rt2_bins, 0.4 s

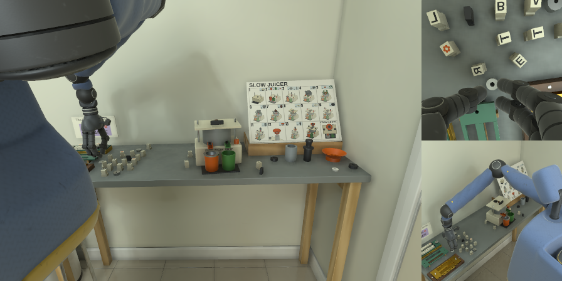R 688 288 55, 0 0 -100, -100 0 0, 13, tips 0 -19 176, 15 17 178, -15 17 178. Base. Camera -116 -451 426, 91 24 -33, 24 -97 -4

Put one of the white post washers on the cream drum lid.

0 128 128 112 129 130 130 233 128 128 128 128 128 128 128 128 128 128 128 128
